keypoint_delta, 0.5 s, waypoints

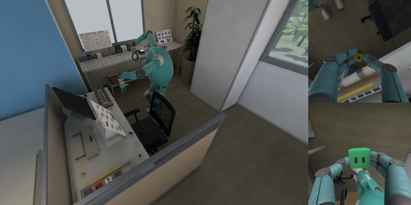R -332 856 2070, 0 100 1, 79 -1 62, 42, tips 0 -29 145, 12 29 146, -12 29 146. L -404 962 1295, -1 100 0, -12 0 -99, 13, tips 0 16 145, 12 -14 146, -12 -15 146. Base. Camera 1815, -2 66 75, 100 3 0

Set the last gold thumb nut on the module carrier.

R500500500511500509487500490t500528490i500476492m500476492 L499500500503501513500501487t500484493i500513495m500512496 B641447646
